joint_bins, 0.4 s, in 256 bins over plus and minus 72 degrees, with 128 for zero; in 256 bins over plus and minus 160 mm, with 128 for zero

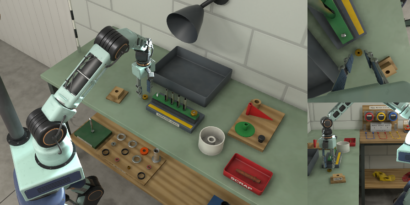R joints -12 50 27 87 -27 49 -56, 516 285 851, 0 1 -100, -97 -26 -1, 44. Torso joints 353. Base. Camera 45 -849 2025, 29 64 -71, 91 -42 -1

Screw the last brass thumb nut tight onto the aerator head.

129 132 129 128 124 125 131 81 128 128 128 128
